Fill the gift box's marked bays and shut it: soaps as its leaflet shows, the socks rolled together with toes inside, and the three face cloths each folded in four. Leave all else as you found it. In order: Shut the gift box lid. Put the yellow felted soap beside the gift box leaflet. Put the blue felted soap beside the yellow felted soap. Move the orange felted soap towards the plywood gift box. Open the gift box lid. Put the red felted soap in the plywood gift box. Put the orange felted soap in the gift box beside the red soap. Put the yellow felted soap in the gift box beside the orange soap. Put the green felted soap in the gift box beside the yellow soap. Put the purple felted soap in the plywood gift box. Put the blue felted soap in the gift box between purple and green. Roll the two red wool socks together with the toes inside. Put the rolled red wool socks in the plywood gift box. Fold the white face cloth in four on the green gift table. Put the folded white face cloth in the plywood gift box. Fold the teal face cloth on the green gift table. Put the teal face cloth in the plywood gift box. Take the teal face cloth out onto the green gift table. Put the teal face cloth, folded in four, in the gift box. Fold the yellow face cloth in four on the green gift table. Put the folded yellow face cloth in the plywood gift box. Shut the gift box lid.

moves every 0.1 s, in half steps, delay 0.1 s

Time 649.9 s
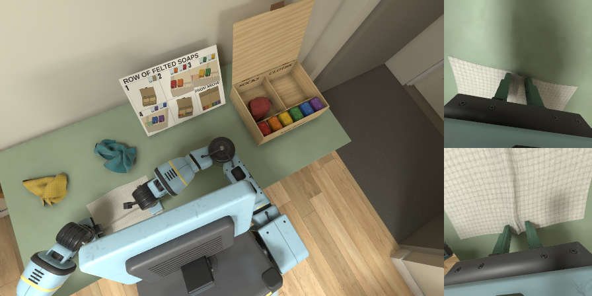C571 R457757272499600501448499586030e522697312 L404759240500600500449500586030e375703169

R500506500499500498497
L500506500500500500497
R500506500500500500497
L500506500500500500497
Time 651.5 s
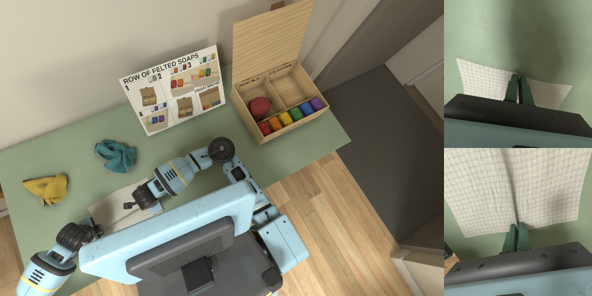C571 R457757272500600501448499585005e522697312 L404759240500600500449500586006e375703168

hold
hold
hold
R501506502500502500508
L499506498497500499508
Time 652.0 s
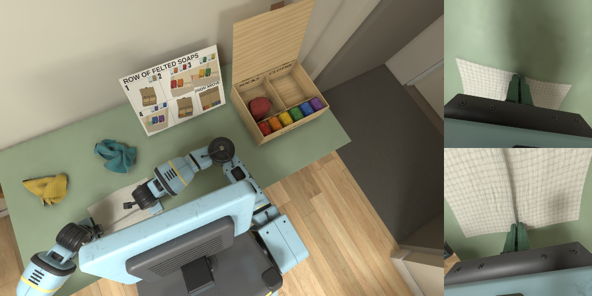C571 R457757272500600500448500585002e522697312 L404759240500600501449499586003e375703168

hold
hold
hold
hold
R501488502500500500506 L499490498500500500506
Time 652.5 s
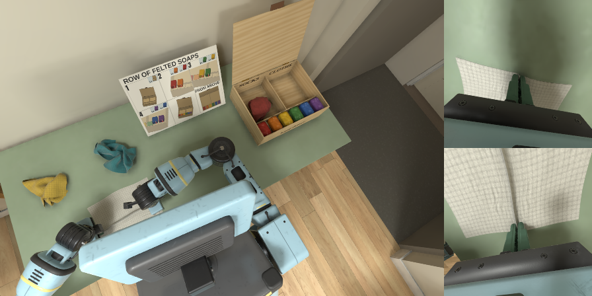C571 R457757272500600500448500586003e522698312 L404759240500600500449500586003e375703168

R501470502 L499472498
R502452499e503468501 L501452497
R502442495e499462498 L504440494
R506438489e502464499 L506438489
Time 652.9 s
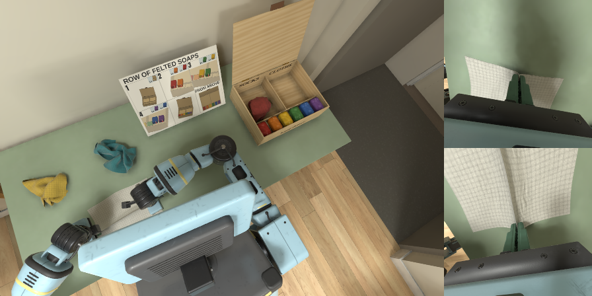C571 R457749272499600500448500586003e523694313 L404752239500600500449500586003e374701168

R511442485499500498500e498466496 L508442484
R513442484 L511442480
R512442482 L513442479
R512442482 L511442480
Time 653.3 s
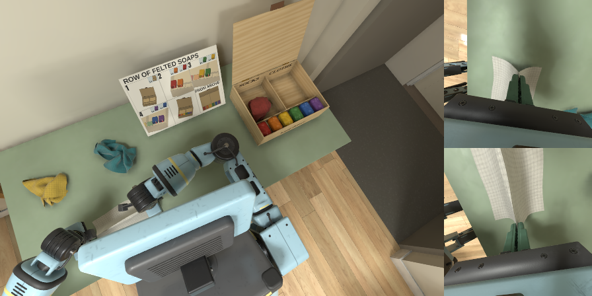C571 R460736268500600500448500586003e523686312 L406738236500600501448500586003e375697166

R511444485 L510446483
R508454488 L507456486
R507470491 L505470491
R503486497 L500486496
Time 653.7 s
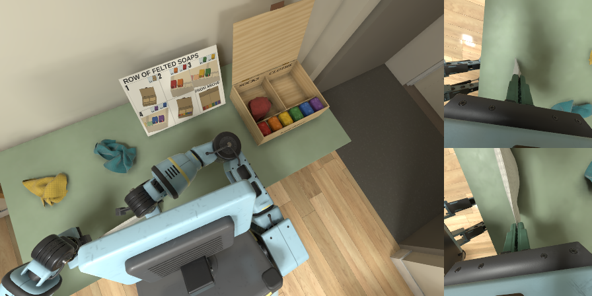C571 R462725265500600500448500586003e523680311 L408727232500600500448500586003e375693166

L499496498
hold
hold
hold
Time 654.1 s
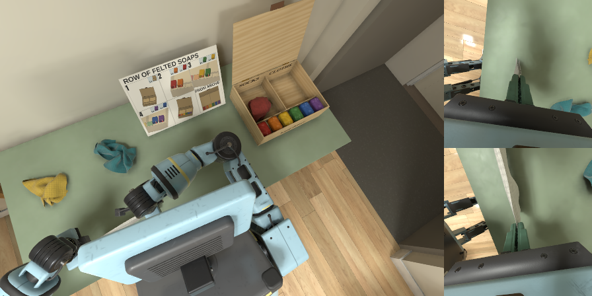C571 R462724265500600500448500586003e523679311 L408726232500600500448500586003e375693166

hold
hold
hold
hold
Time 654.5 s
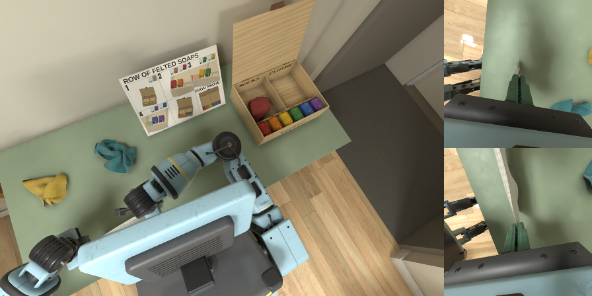C571 R462724265500600500448500586003e523679311 L408726232500600500448500586003e375693166

hold
hold
hold
hold
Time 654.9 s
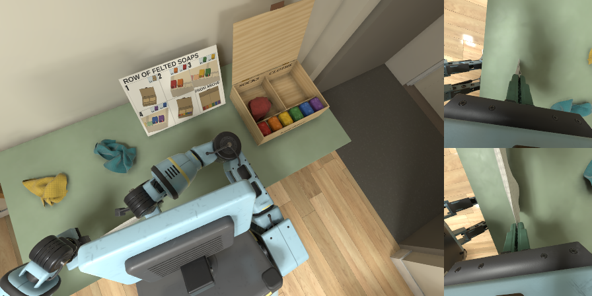C571 R462724265500600500448500586003e523679311 L408726232500600500449500586003e375693166

hold
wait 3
R497510508 L496510506
R493520514 L491520515
R487526525 L483526527
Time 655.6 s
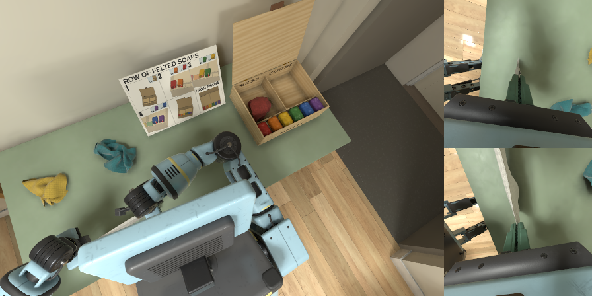C571 R461725265500600500448500586003e523680311 L408727232500600500448500586003e375693166

R480524535 L477524533
R477524538 L476522536
R477524538499500498500e501508502 L476522536498500501500
R480526535497500497500 L477526533495500498500
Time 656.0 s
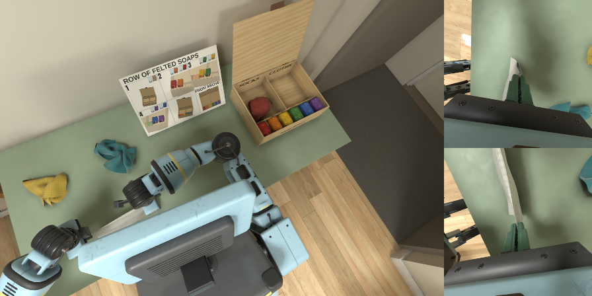C571 R457730272500600500448501586003e523684312 L404732239501600500449500586003e374696170

R481528532494500496500 L479530533492500497500
R480532530491500495500 L480530530492500497500e499506533
R482532529491500495500 L479530528491500495500e499504529
R482532529491500495500 L480530530493500494500
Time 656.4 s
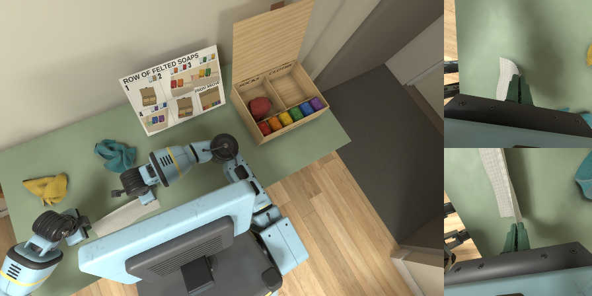C571 R453737279503600495449506586003e522688312 L400739247503600494449506586003e374698178

R482532529491500495500 L482532529491500495500
R482532529491500493500 L481532527490500496500
R482532529491500493500 L480532530489500494500
R482532529491500493500 L480532530491500493500
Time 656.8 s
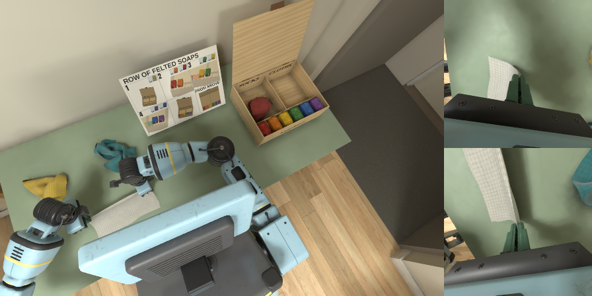C571 R450743285507599488449513585003e520693311 L396745252507599488449514585003e374701186

R483532531491500493500 L482530529491500493500
R482532529491500493500 L481530527489500494500
R482530529488500492500 L483530527489500494500
R486524523491500493500 L485524521490500496500
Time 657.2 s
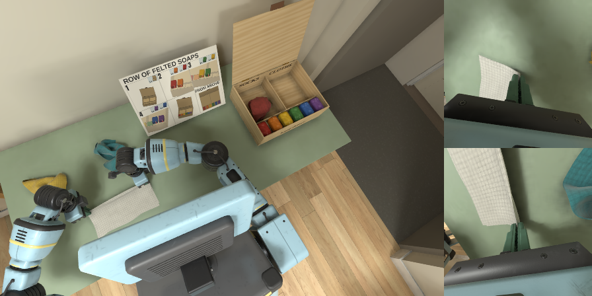C571 R445751293513597479450524583003e515698307 L392753260513597479450525583003e376704195

R491516515494500496500 L491516515492500497500
R496508506 L496508506
L498502501
L499500498500500500500
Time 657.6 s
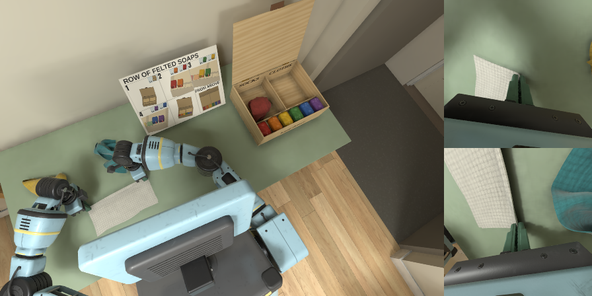C571 R443755296516595474451531582003e511701304 L390757263516595474451531581003e377705201

hold
R501500502499500498537 L498500501500500500537
R498498505 L495498504
R494498507 L495496509
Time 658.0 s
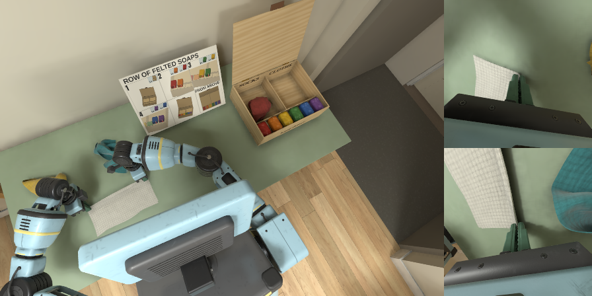C571 R443755296516595474451531582009e511701304 L389757263516595474451531581005e377706201

R493496509 L494496511e502490510
R492496512 L495498513e503486516
R492496512 L494496511e502486514
R495496509 L495496509e501488508
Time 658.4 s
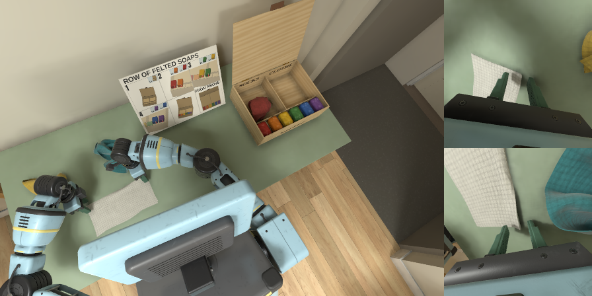C571 R442754299517595474451531582040e509700302 L388756266516595474451531581040e378704203

R497496503
L498498501
L500500500
hold
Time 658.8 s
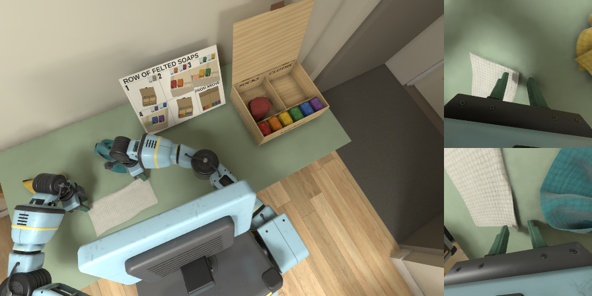C571 R441753300517595474451531582040e508700301 L387756267516595474451531581040e378702204

R500498500501500502500 L500498500
R498484501504500505500 L500484500503500503500
R499466503509500505500 L499466503509500505500
R500450500512500508500 L498450501514500507500
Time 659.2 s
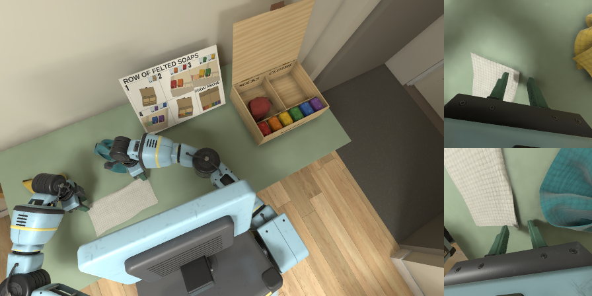C571 R441751300514596476451528582040e509699302 L387753267515596476451528582040e378702204

R500442500515500511500e525456522 L501440497517500510500
R504438494517500510500 L506438493518500512500
R510438487517500510500 L509438485515500511500
R511442480517500510500 L511442480515500511500
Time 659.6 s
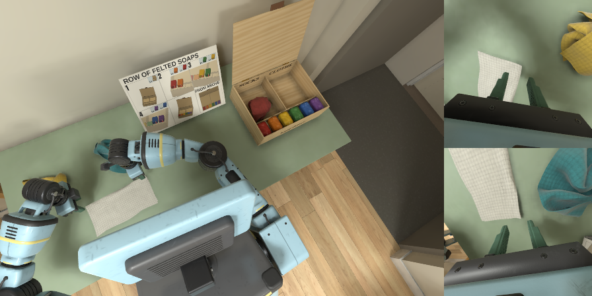C571 R441738299507599488449514585040e513691306 L388740266507599488449514585040e376697198

R514448477515500511500 L514448477515500511500
R513460479512500508500 L513460479512500508500
R509472485508500503500 L511474485508500503500
R503486492503498501500 L505488491
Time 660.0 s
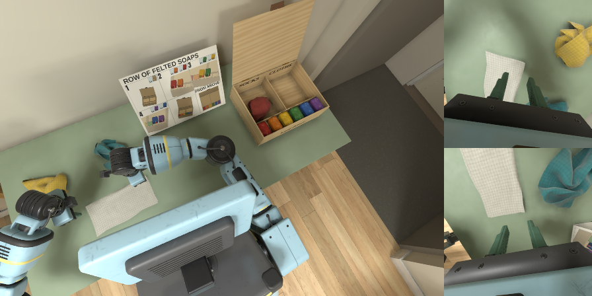C571 R444728294500600499449501586040e519683309 L391730261500600499448501586040e374693190

R501498497
R500502500500500500500 L500500500500500500500
hold
R500500500
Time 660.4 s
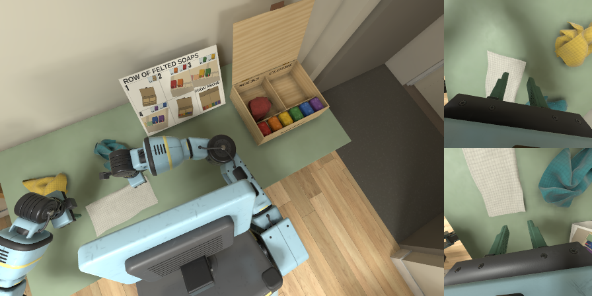C571 R444727294500600500448500586040e519682309 L391729261500600500448500586040e374693188

hold
B501504500
B502511499
R497500499 B502519499
B503525499
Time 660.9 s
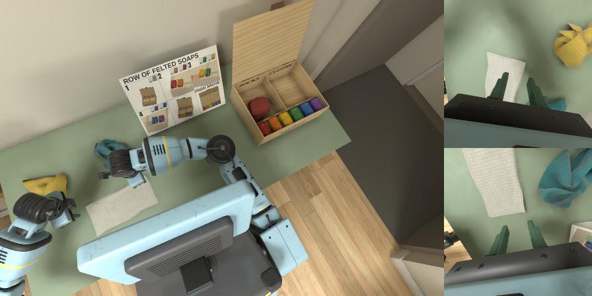C571 R444727294500600500448500586040e517682308 L390729261500600500449500586040e372693187

B504529498
B504531498
B504530498
B504527499
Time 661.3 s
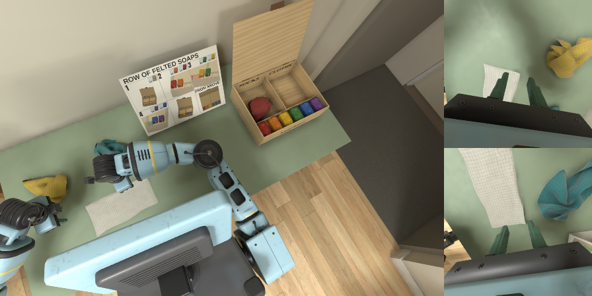C571 R433727289500600500449500586040e507682304 L380729257500600500449500586040e361693183

B503523499
B502516499
B501508499
hold
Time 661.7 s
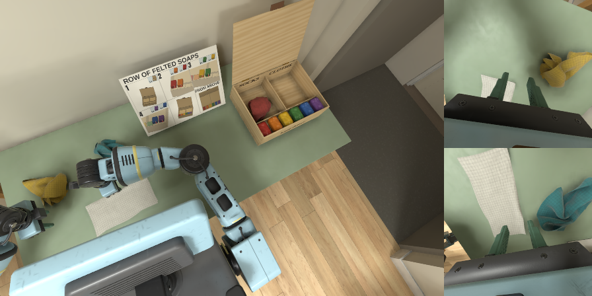C571 R423727285500600500449500586040e497682300 L369729253500600500449500586040e351693180

hold
hold
hold
hold
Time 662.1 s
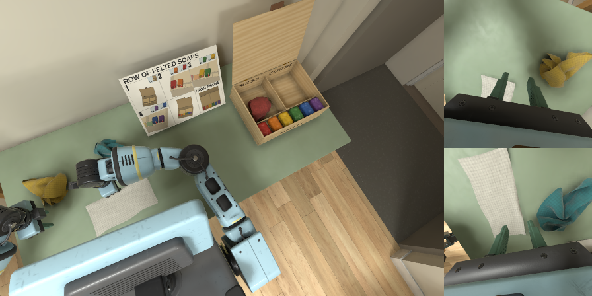C571 R422727285500600500449500586040e497682300 L368729253500600500449500586040e351693180

R500500494500508500510
R500500489500518500500
R499502483500526500500
R500502478500530500500
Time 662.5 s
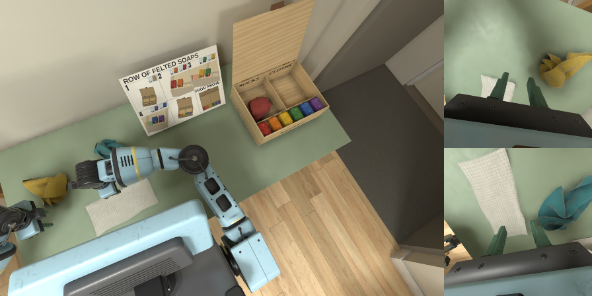C571 R422727284500600500455500589050e497682299 L368729253500600500449500586040e351693180

R500504478500532500500
R500506480500532500500
R499508483500532500500
R499508483500532500500
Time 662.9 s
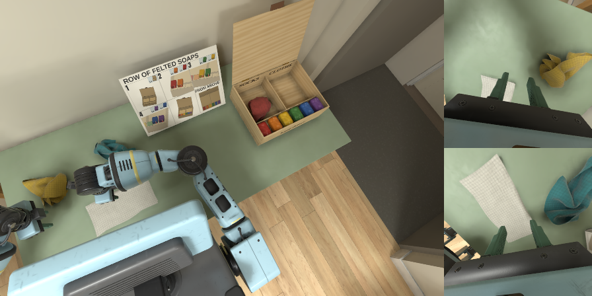C571 R422727280500600500475500597050e496682299 L368729253500600500449500586040e351693180

R499510483500532500500e495498498
R500512485500532500500e497496497
R500514485500532500500
R500514485500532500500
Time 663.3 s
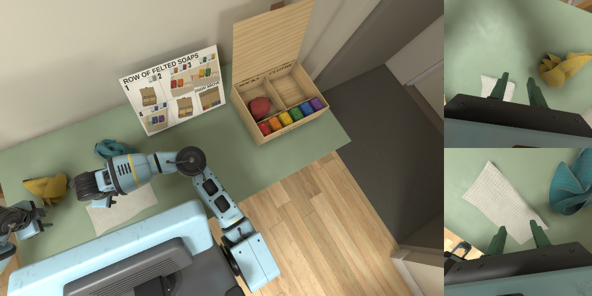C571 R422730276500600500503500600050e495682298 L368729253500600500449500586040e351693180

R501516487500532500500
R499516487500532500500
R500518489500532500500
R500520489500532500500
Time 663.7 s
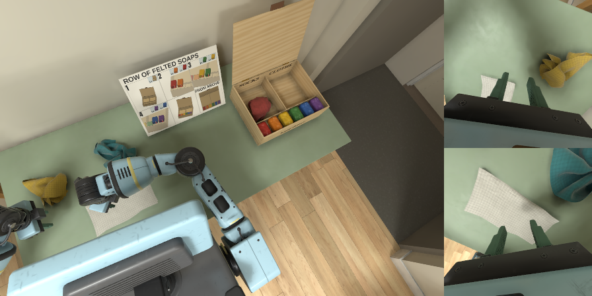C571 R421733273500600500527500596050e494684298 L368729253500600500449500586040e351692180

R501522491500534500500
R501522491500532500500e497504499
R499522492500532500500e497500497
R500524494500532500500
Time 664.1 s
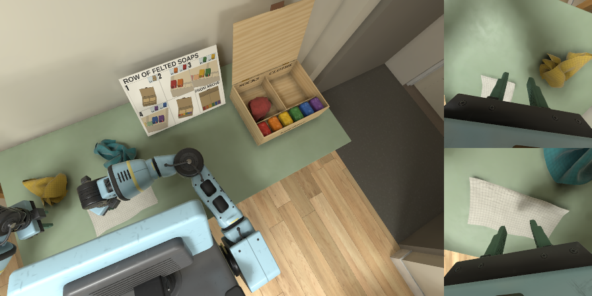C571 R421738270500600500551500586050e494685298 L368729253500600500449500586040e351693180

R500526494500532500500
R500530496500532500500
R500528496500532500500
R501530497500532500500
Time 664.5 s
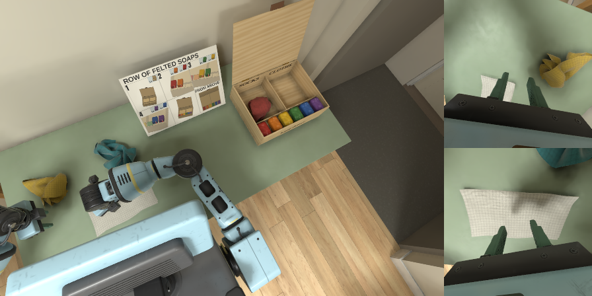C571 R421743269500600500568500573050e493687297 L368729253500600500449500586040e351692180

R501532497500532500500
R499536498500528500500
R500536500500516500500
R500530500e501510502
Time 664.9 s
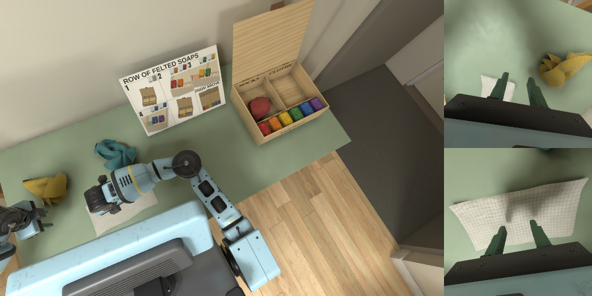C571 R421750269500600500584500554050e493692297 L368729253500600500449500586040e351692180

R500522500
R500512500
R500506500
R500508500
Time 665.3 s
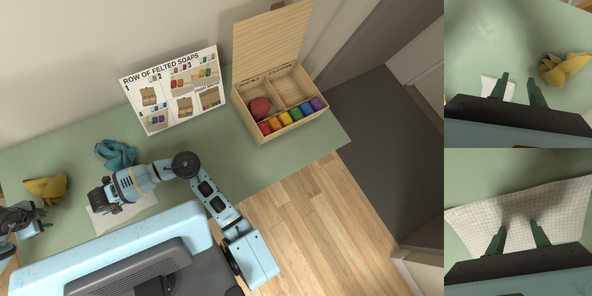C571 R421756269500600500586500550050e492694298 L368729253500600500449500586040e351693180

hold
R500502500
hold
hold
R500504500
R500506500
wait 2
R500506500500500500497
hold
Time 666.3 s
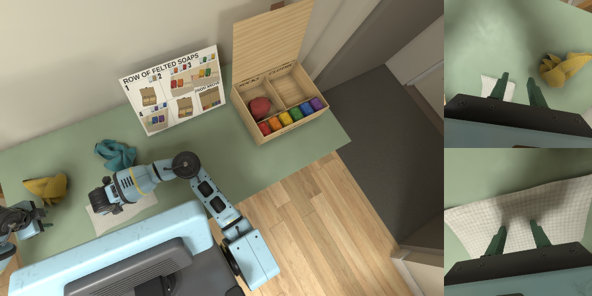C571 R421757269500600500586500550050e492694298 L368729253500600500449500586040e351693180

hold
R500506500500500500497
hold
R500506500499500498497
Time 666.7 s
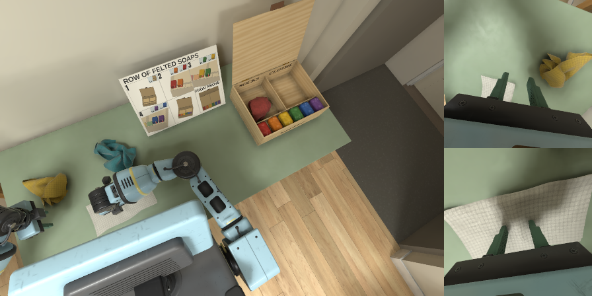C571 R421757268499600500586501550044e492694298 L368729253500600500449500586040e351693180

hold
R500506500500500500497
hold
R503506501500500500497
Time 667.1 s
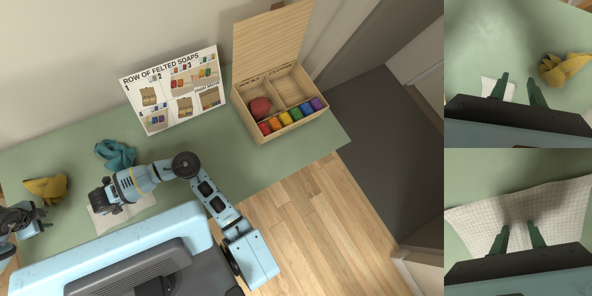C571 R421757268499600500586501550039e492694298 L368729253500600500449500586040e351693180

hold
R500506500499500498497
hold
R500506500500500500497
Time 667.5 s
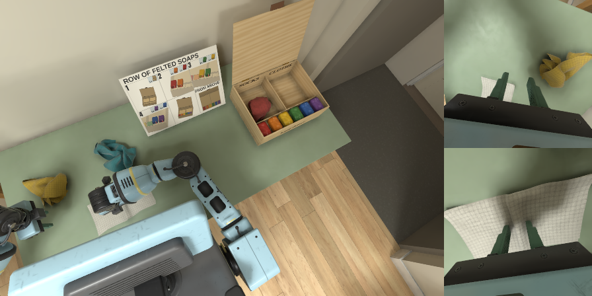C571 R421757268500600500586500550033e492694298 L368729253500600500449500586040e351693180

hold
R503506501500500500497
hold
R500506500499500498497
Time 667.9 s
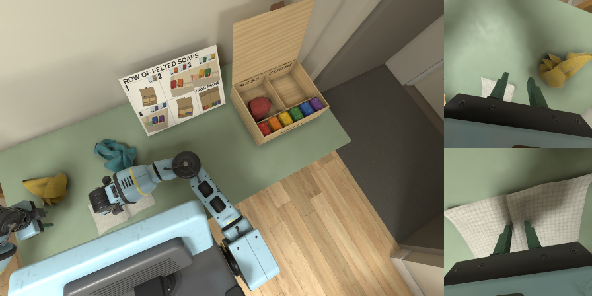C571 R421757269499600500586501551027e493694298 L368729253500600500449500586040e351693180

hold
R500506500500500500497
hold
R502506499500500500497
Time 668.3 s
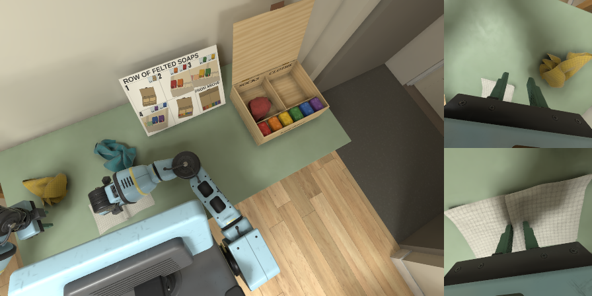C571 R421757268499600500586500551022e492694298 L368729253500600500449500586040e351693180

hold
R500506500499500498497
hold
R500506500500500500497
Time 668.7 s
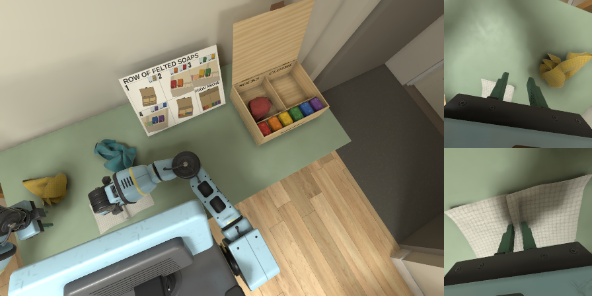C571 R421757268500600500586500551017e492694298 L368729253500600500449500586040e351693180

hold
R503506501499500498497
hold
R500506500500500500497
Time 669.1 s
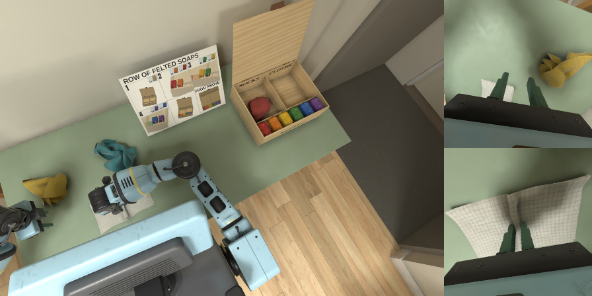C571 R421757269500600500586500551012e492694298 L368729253500600500449500586040e351693180

hold
hold
R500506500499500498496
R500506500499500498508
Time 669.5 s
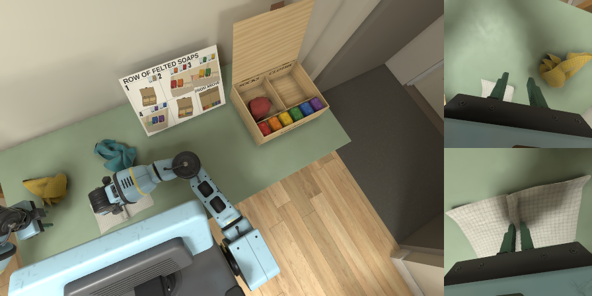C571 R421757269500600500586500551010e492694298 L368729253500600500449500586040e351693180

R500506500500500500508
R500506500500500500508
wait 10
R500506500500500500504
hold
hold
hold
hold
R500496500
R500486500
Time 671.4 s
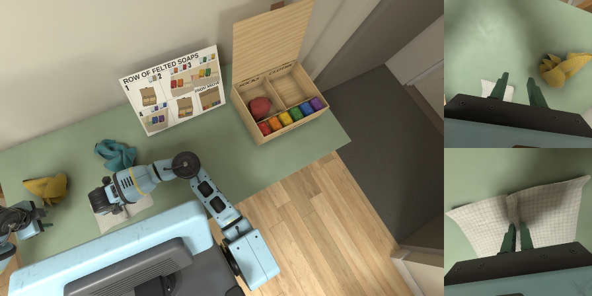C571 R421757269500600500586500550010e492694298 L368729253500600500449500586040e351693180

R500474500
R500464500
R500462500
R500464500e502474499
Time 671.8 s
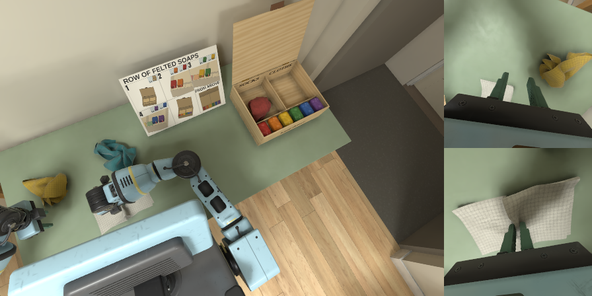C571 R421753269500600500586500550010e493692298 L368729253500600500449500586040e351693180

R501472502
R500480500
R500490500
hold
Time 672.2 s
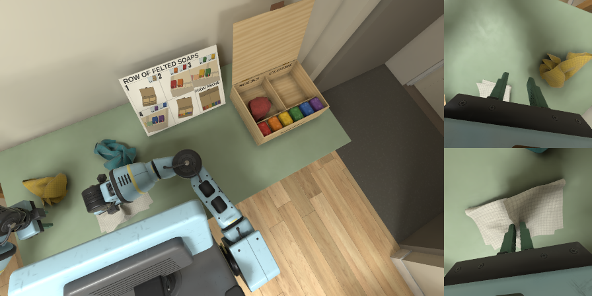C571 R421746268500600500586500550010e493688298 L368729253500600500449500586040e351693180

hold
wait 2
R500520500
R500542500
R500550500
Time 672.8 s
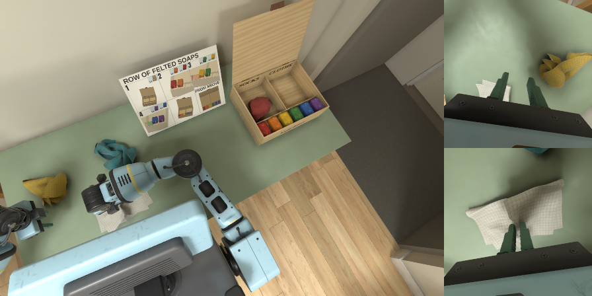C571 R421746269500600500586500550010e493688298 L368729253500600500449500586040e351693180

R500544500
R500526500
hold
hold
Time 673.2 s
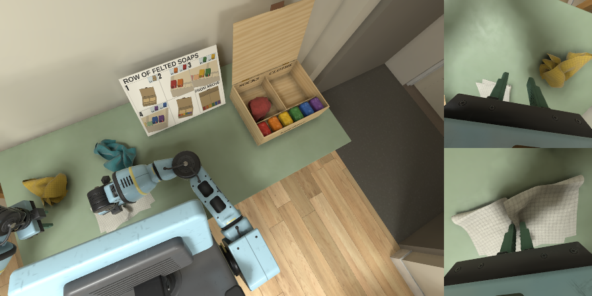C571 R421756269500600500586500550010e492694298 L368729253500600500449500586040e351693180

hold
hold
R500500500500500500536
hold
hold
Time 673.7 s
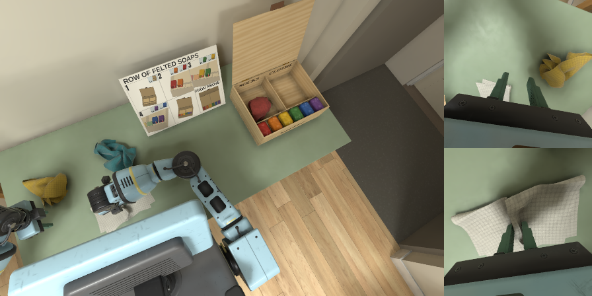C571 R421756269500600500586500550025e492694298 L368729253500600500449500586040e351693180

hold
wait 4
R500498500
R500492500
R500488500
